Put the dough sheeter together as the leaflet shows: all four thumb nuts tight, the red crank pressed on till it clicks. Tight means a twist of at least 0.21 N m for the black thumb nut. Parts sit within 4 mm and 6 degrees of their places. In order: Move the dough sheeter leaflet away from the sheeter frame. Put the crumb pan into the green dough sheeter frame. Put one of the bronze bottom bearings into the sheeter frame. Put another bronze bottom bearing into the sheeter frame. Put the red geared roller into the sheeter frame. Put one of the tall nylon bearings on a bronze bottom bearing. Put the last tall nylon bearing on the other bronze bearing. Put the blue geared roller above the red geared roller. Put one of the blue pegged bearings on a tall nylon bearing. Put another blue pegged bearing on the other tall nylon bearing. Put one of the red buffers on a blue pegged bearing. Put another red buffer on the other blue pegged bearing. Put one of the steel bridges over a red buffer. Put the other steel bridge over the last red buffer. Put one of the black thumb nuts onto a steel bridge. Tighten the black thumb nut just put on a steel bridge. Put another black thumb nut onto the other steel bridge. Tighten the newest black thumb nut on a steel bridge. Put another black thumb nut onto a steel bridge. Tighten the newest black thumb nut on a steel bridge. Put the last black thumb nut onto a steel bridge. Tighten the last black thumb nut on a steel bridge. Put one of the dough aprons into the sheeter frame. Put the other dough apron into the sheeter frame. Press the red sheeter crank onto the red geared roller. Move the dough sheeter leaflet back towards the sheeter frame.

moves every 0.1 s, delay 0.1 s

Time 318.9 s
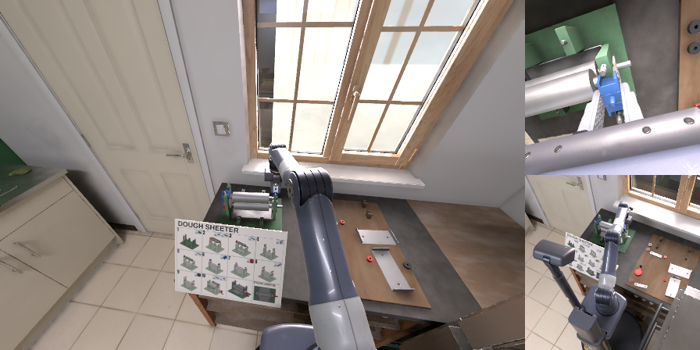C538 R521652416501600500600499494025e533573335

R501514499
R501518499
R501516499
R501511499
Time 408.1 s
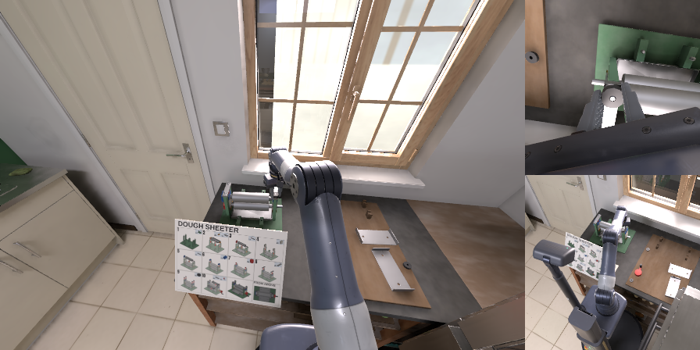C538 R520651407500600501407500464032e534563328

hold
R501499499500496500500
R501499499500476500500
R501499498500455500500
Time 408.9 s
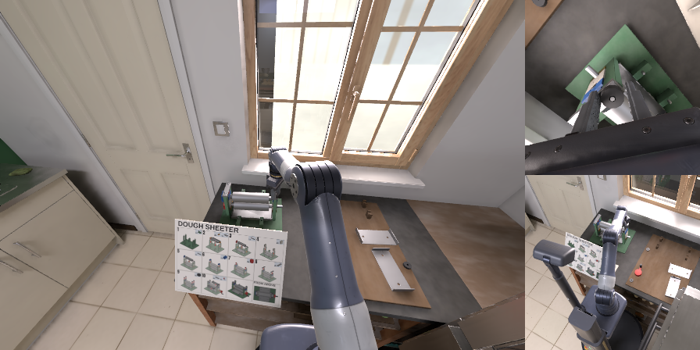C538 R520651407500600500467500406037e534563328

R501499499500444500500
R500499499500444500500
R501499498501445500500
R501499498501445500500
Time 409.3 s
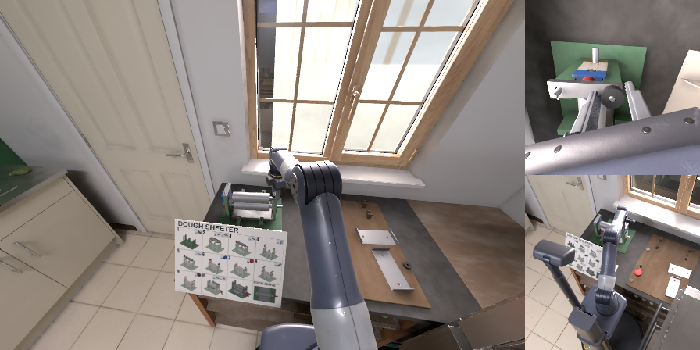C538 R520651407500600501548501412037e534563328

R501499499500444500500
R500499499500444500500
R500499499500444500500
R501498499500445500500
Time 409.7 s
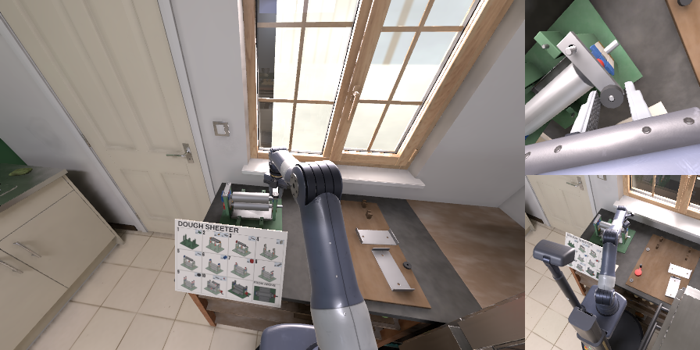C538 R520651407500600501597500478037e534563328

R501499499500445500500
R501499499500445500500
R501499499501445500500
R501499498501444501500
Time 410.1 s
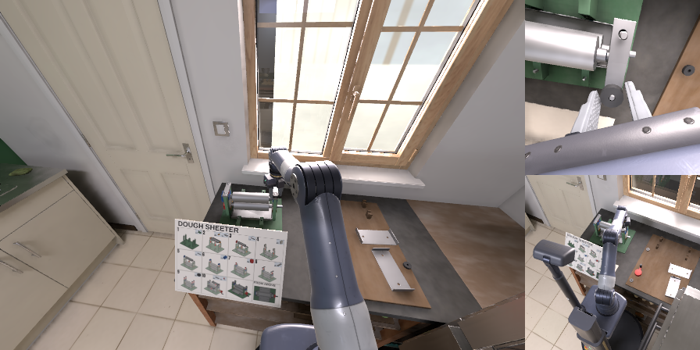C538 R520651407500600500582500557037e534563328

R501499498500445500500
R501499499500449500500
R500499499500468500500
R501499499500488500500
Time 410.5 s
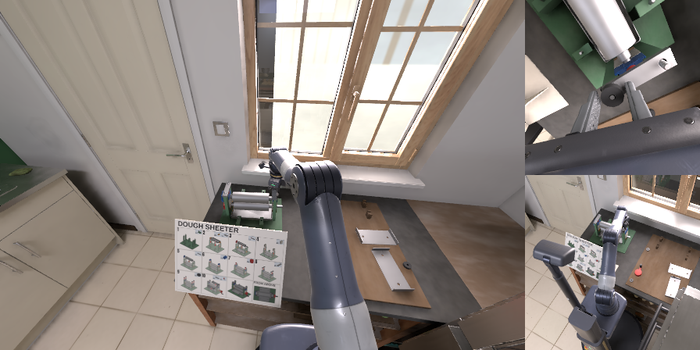C538 R520651407500600500519500598037e534563328

hold
hold
R500499499501501500483
hold
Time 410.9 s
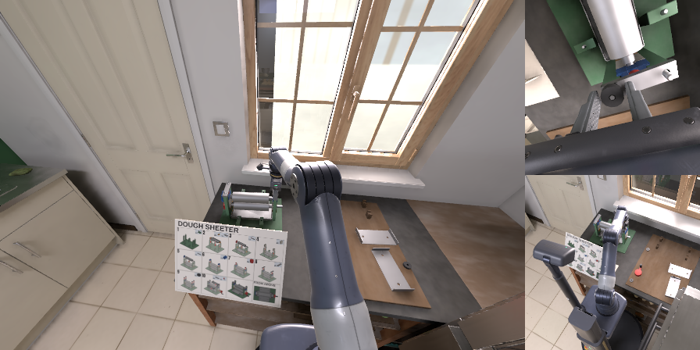C538 R520651407500600500515500599037e534563328

hold
hold
R501499498500503500500
R501499498500522500500
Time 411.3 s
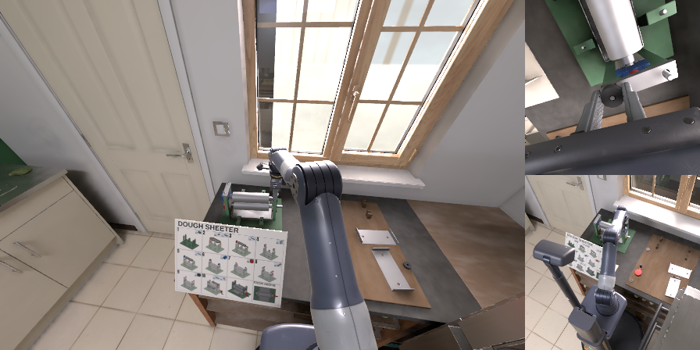C538 R520651407500600501516499599029e534563328

R501499498500542500500
R501499498499551500500
R501499499499553500500
R501499499499552500500
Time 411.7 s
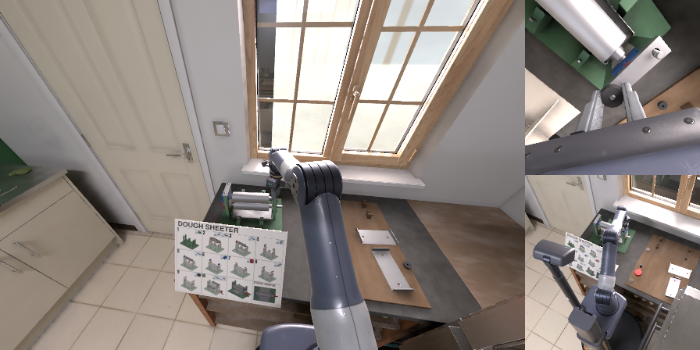C538 R520651407500600501570499572029e534563328

R501499499500553501500
R501499499500553501500
R501499499500553501500
R501499499499553500500
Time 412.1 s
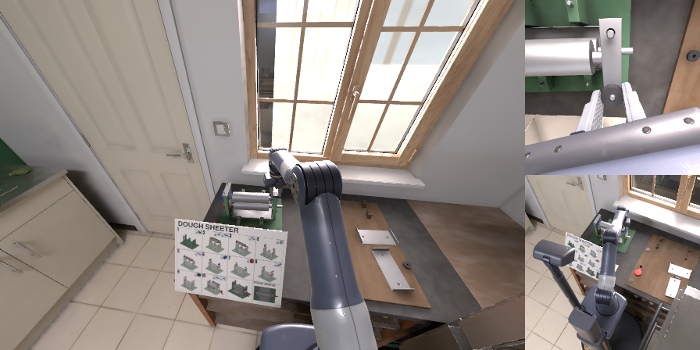C538 R520651407500600501600500500029e534563328

R501499499499551501500
R501499499500542501500
R502499499501532500500
R502499499500527500500
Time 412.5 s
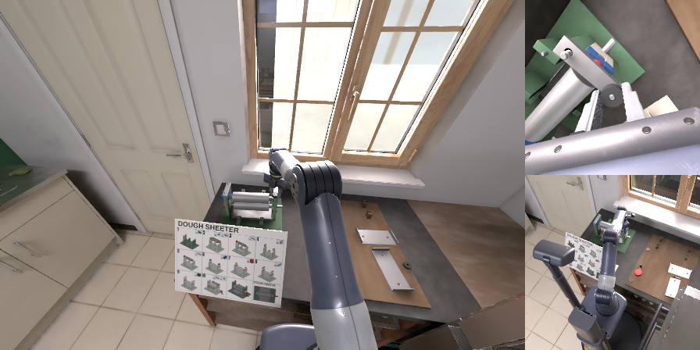C538 R520651407499600500578501438029e534563328

R502499499500527500500
R502499499500527500500
R502499498500526500500
R501499498500526500500
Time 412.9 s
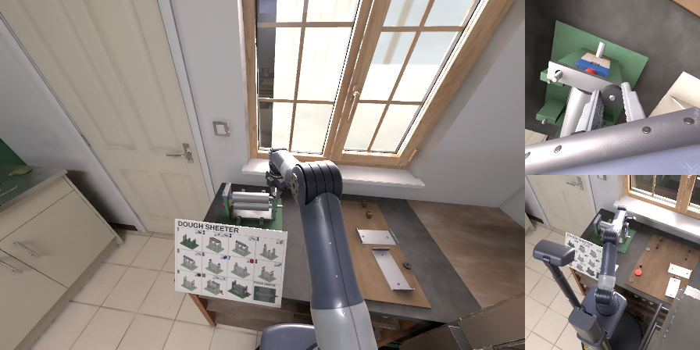C538 R520651407499600501547501412027e534563328

R501499498500526500504
R501499498499527500500
R501499498499527500500
R501499498500527500500
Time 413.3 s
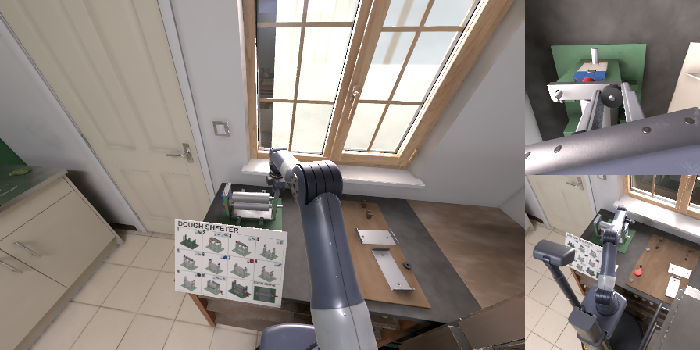C538 R520651407499600501511501401028e534563328

R502499498500526500500
R501499498500517500490
hold
hold
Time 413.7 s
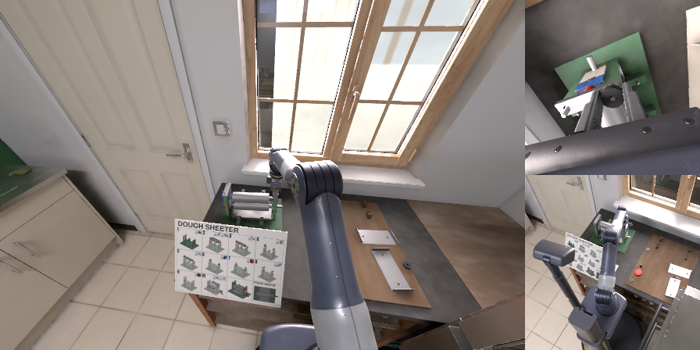C538 R520651407499600501483501401029e534563328

hold
hold
R501499498499501500510
R501499498500501500508
hold
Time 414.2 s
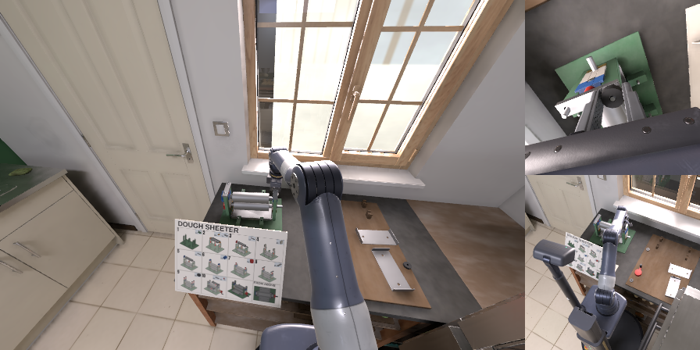C538 R520651407499600501482500402037e534563328

R500499499500500500500
hold
hold
R501497499
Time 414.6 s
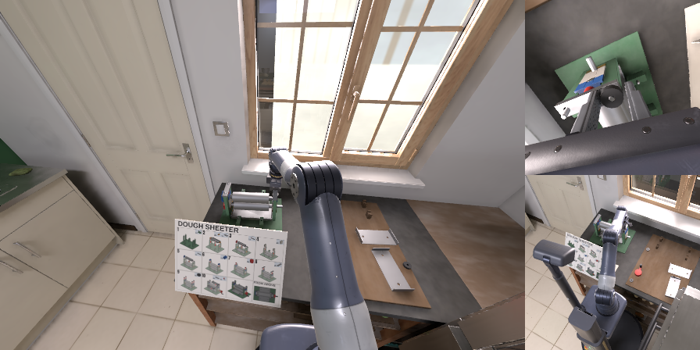C538 R520651407500600501482501402037e534563328

R501493499
R504487499500499500500
R509481500500498500500
R519481501500495500500
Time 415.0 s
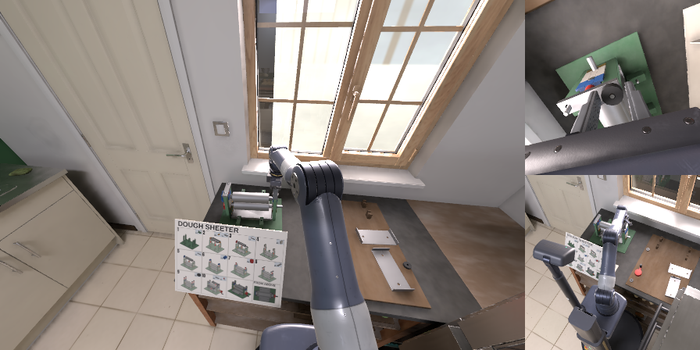C538 R521647407500600501483500401037e535562327

R533488502500491500500
R546499502500488500500
R557508502500485500500
R562514499500483500500
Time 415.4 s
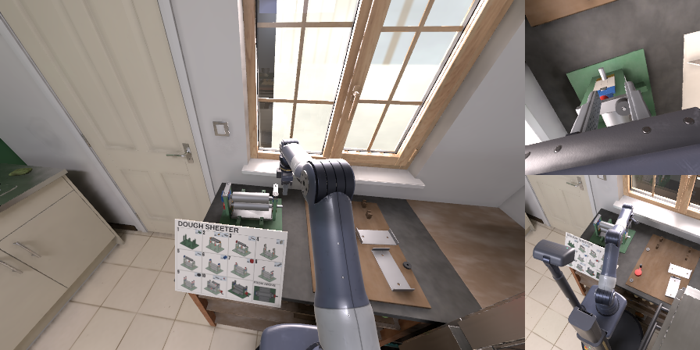C538 R537644408500600500498500400037e543561327

R563516497501483500500
R563516494501483500500
R562516490500483500500
R562516487500483500500
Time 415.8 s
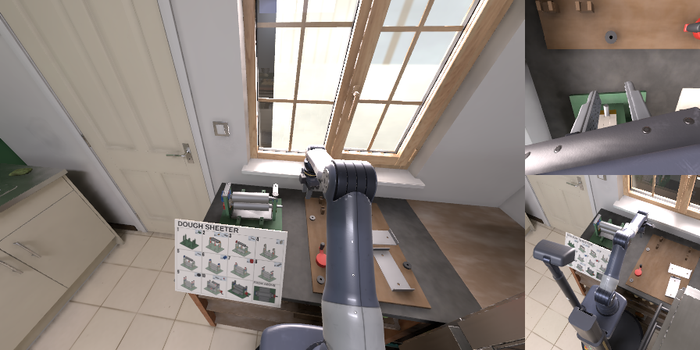C538 R564651407499600501524501403037e556563328

R561516485500482499500
R560516482500482499500
R560516479501483500500
R559515476501483500500
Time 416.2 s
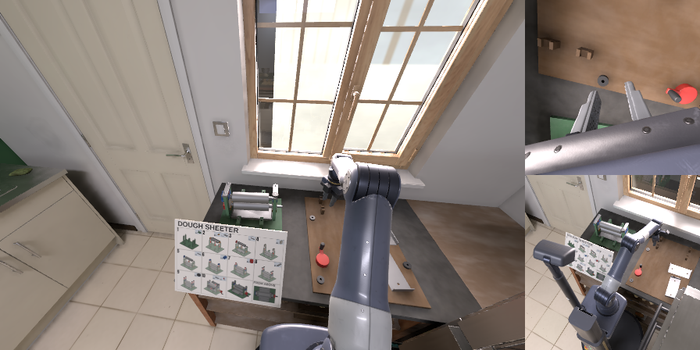C538 R591659400499600500549501413037e570565326

R556516473500483499500
R555516470500483499500
R554516468500482500500
R552516465500482500500
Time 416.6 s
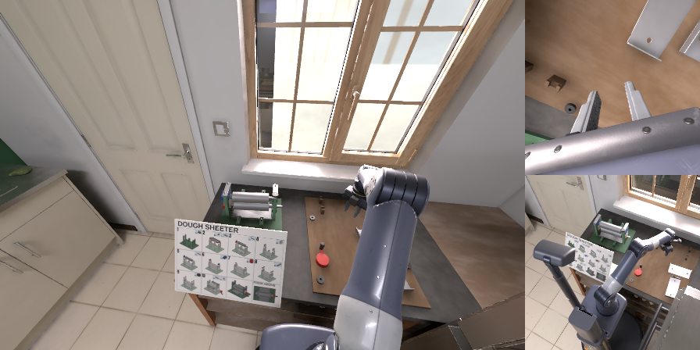C538 R616666388499600501569501428037e583567322

R550516463500483499500
R549516460501483499500
R546517457500482499500
R544517455500482499500
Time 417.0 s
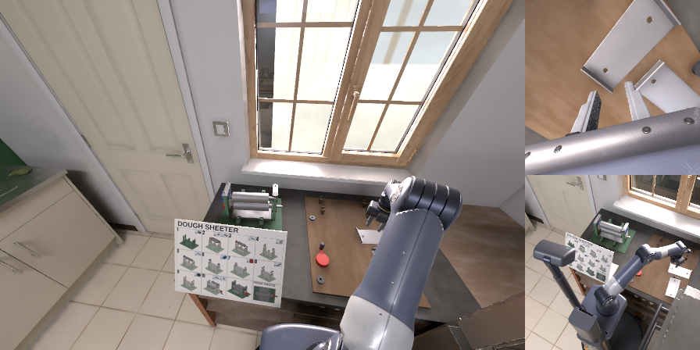C538 R638674372500600501586501449037e595570315

R542516454500482500500
R538515454500483500500
R533514457500485499500
R524510466500488499500
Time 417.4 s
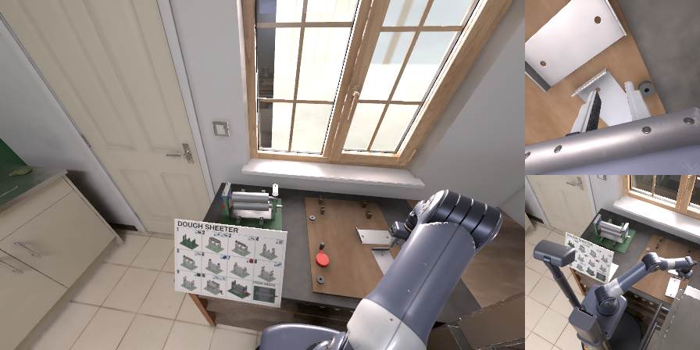C538 R655681352499600501596501473037e605572307

R516507476500492499500
R508503486500496500500
hold
R500500499
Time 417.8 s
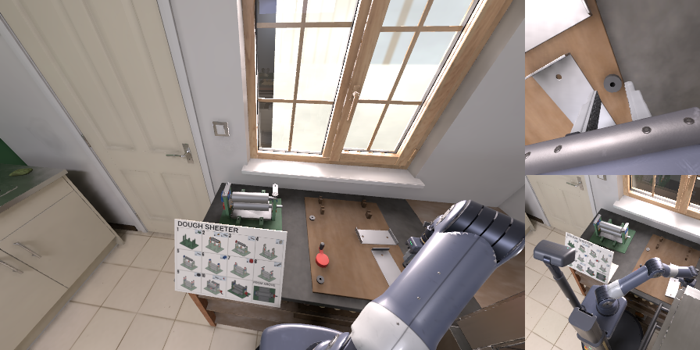C538 R662684343500600501599501483037e608573304

hold
hold
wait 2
R498499500
hold
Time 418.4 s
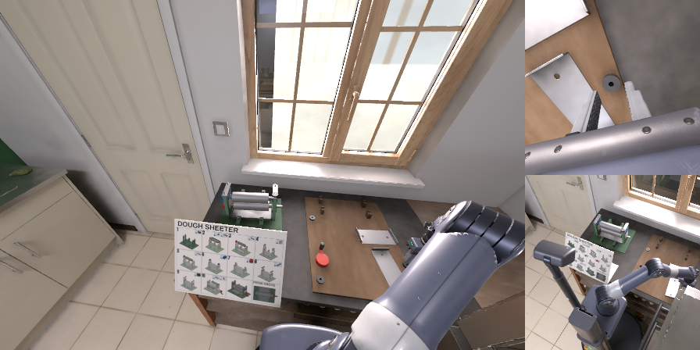C538 R662684343500600501599500483037e608573304

R498499500
hold
hold
R500499499500500500503
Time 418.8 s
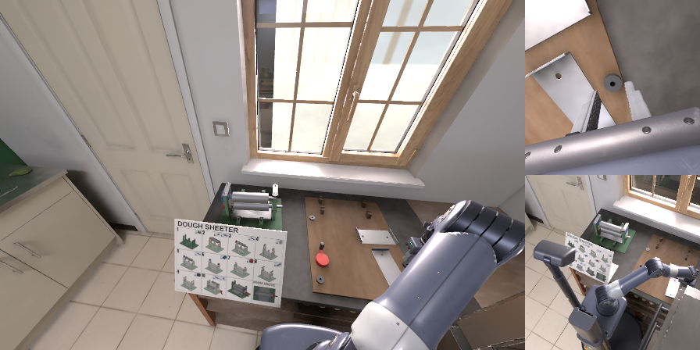C538 R661684344500600501599500483037e608573304

hold
R499500499
R499503500
R499507500
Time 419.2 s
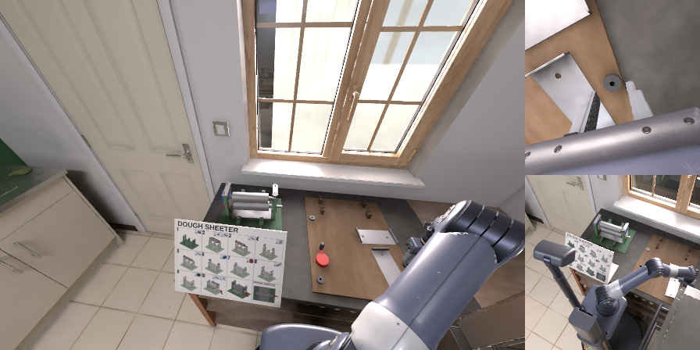C538 R661685344500600501599500483040e608573304

R499512500
R499516499
R499517499
R499516499
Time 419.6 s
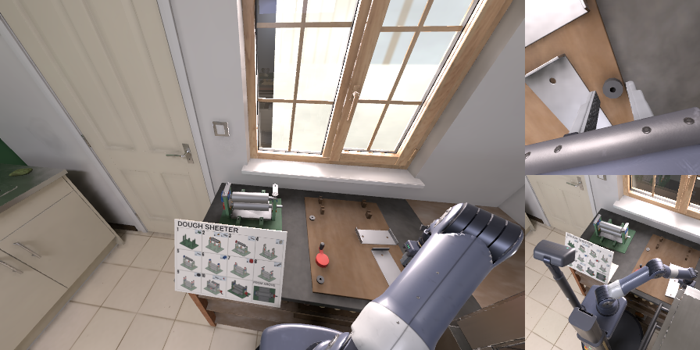C538 R661691343499600500599501483040e610577305

R500511500500499499500
R500507500
hold
hold
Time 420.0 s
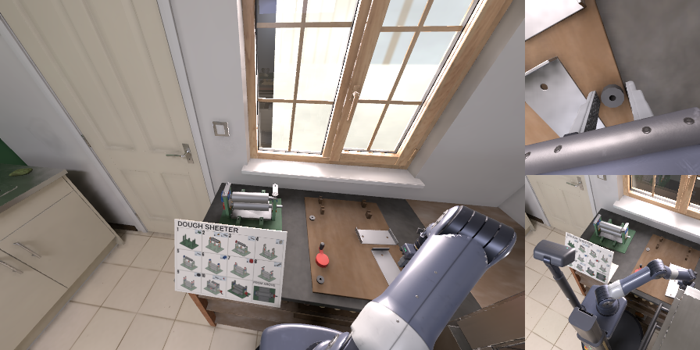C538 R661695344500600500599500484040e611580306

hold
R499499499500500500478
hold
hold
hold
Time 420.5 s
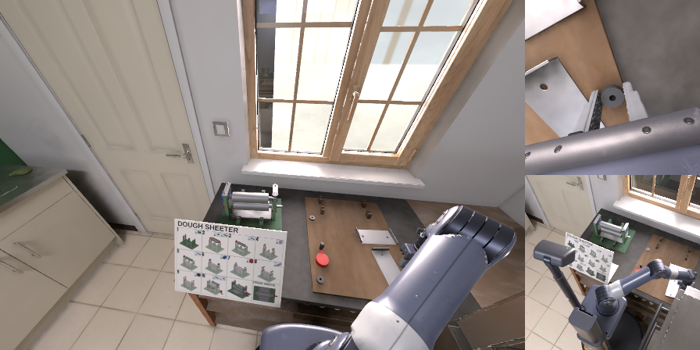C538 R661695343500600500599500484030e611580306

hold
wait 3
R499497500
R499493501
R496488508500495500500
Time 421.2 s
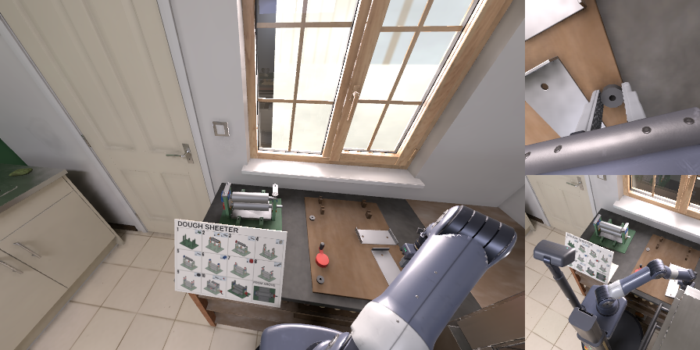C538 R661694344500600500599500484029e610579306

R491483518500489500500
R483480530500482500500
R476479542501474500500
R470479549501469500500
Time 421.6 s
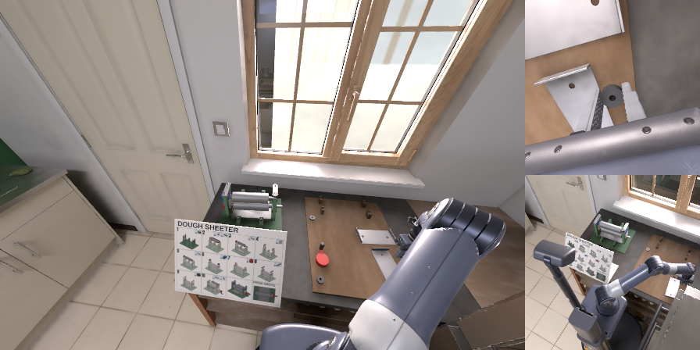C538 R655686357500600501599500511029e604576311

R466480552500467500500
R463481551500466500500
R460481549500466500500
R456480547501466500500
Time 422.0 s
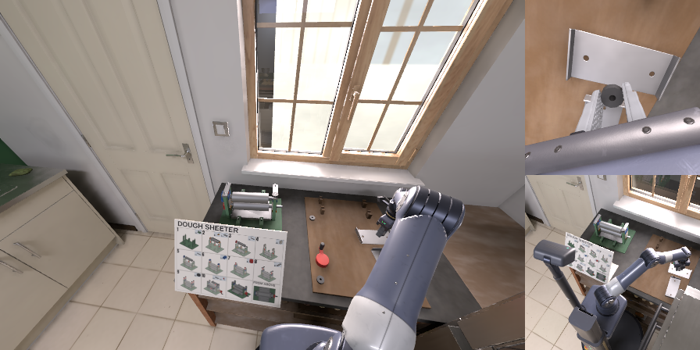C538 R639677379500600500581500558029e594576321

R454481544501467501500
R452481542500467501500
R449481539500467500500
R448481536501467500500
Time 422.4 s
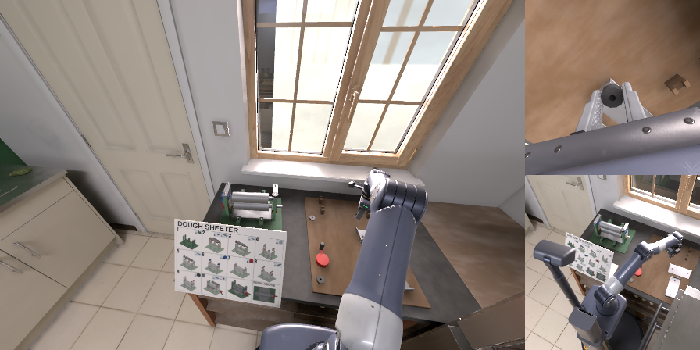C538 R618670398500600500543500590029e582577329

R446480534501467500500
R444481531500467500500
R442481528500467500500
R441482524501468501500
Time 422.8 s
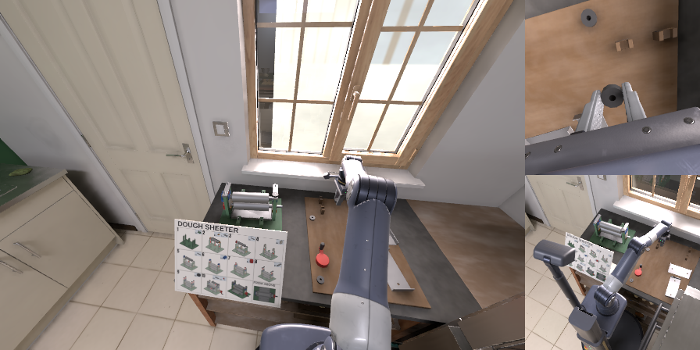C538 R593661412500600500493500600029e569578334

R440482521501468501500
R438481518500468501500
R438482515500468500500
R438482511500468500500
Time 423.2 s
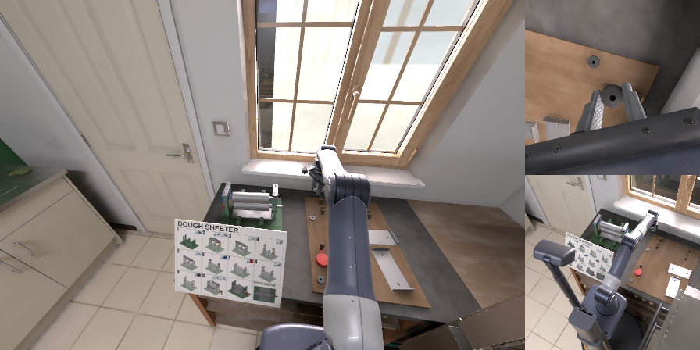C538 R566653420500600500447500585029e556579338

R437482508500469501500
R435482505500468501500
R436482502501468500500
R439482499501470500500
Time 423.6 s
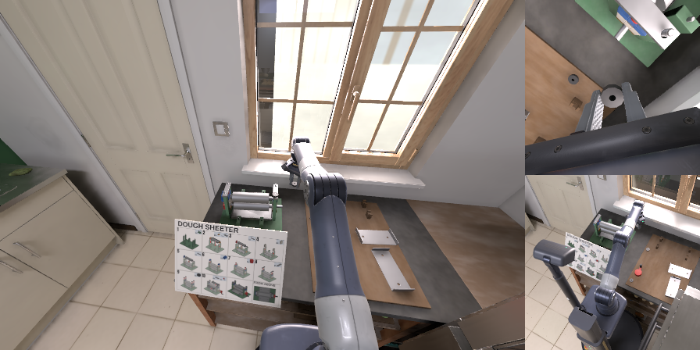C538 R538646423500600500413500550029e542579339

R446484496500473501500
R458488496500479501500
R471491496500485501500
R485494497500492500500
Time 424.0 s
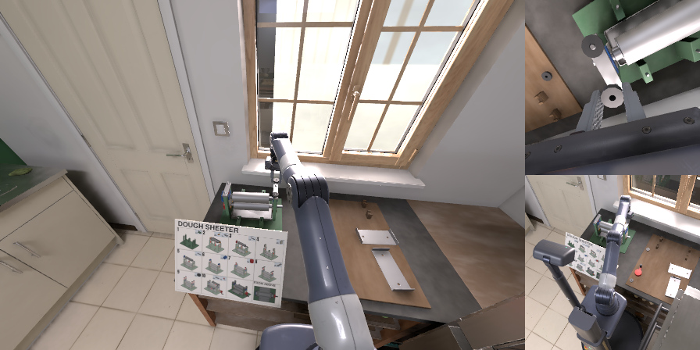C538 R519641422500600500402500519029e533580338

R495497498500497500500
R500499499
hold
hold
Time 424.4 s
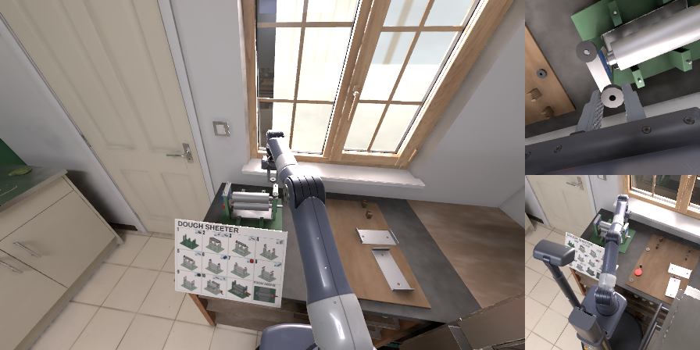C538 R517640422500600500401500516029e532581338

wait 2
R502499498
hold
R502499498
hold
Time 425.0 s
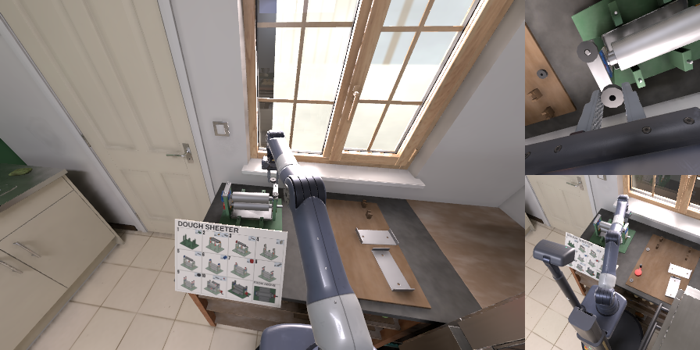C538 R518640422500600500401500516029e532580338

hold
hold
B500506500
B500518500
B500531500
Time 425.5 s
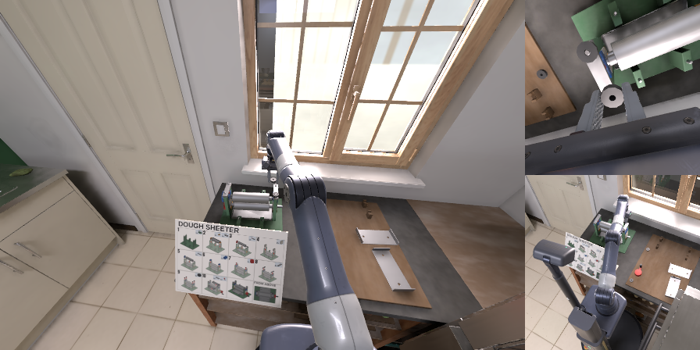C538 R517640422499600500401499516029e531580338

B501543500
B501552500
B501558500
B500561500
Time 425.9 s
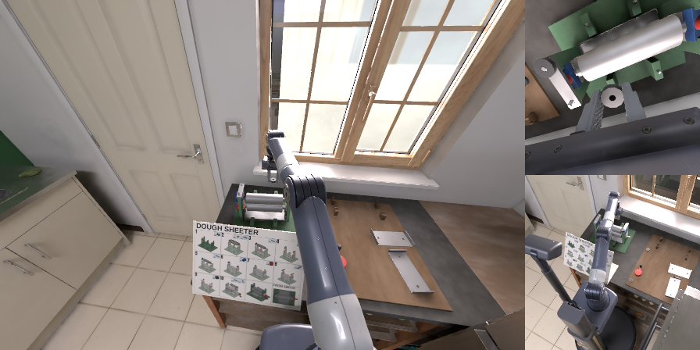C538 R518640422500600500401500516029e532580338

B500561500
B501558500
B501553500
B501543500
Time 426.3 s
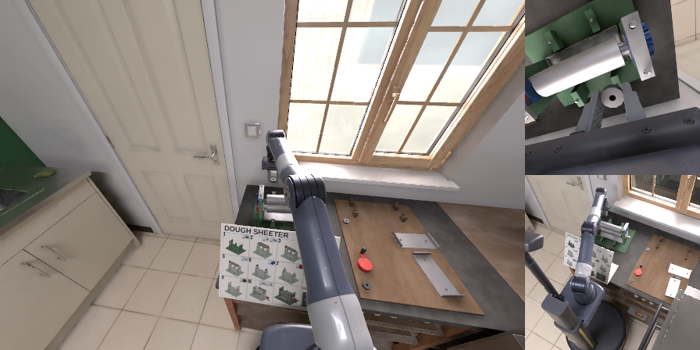C538 R518640422500600500401500516029e533580338

B500532500
B500520500
hold
R502499499
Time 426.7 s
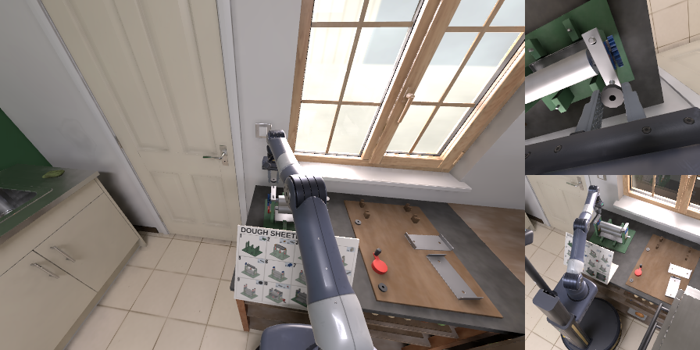C538 R519640422500600500401500516029e533580338

hold
hold
R500499499
hold
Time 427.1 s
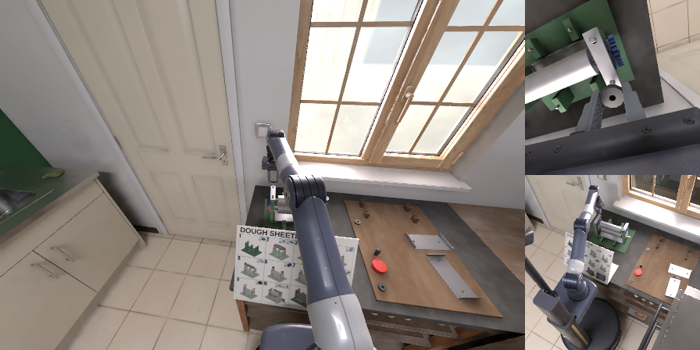C538 R518640422500600500401500516029e532580338

R501501499
R500503499
R500506499
R500509499
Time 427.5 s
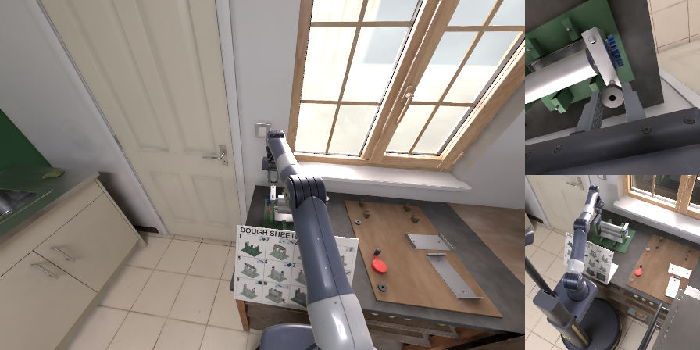C538 R518642422500600500401500516029e532580338

R500509499
R501507499
R501503499
hold
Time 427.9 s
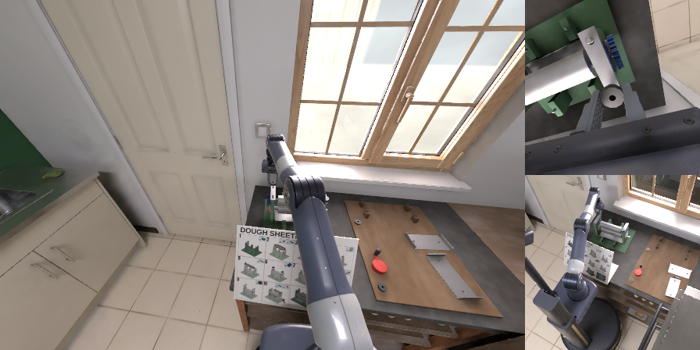C538 R518645422500600500401500516029e532581338

hold
R501500499
R502501499
R502503499
R501504499
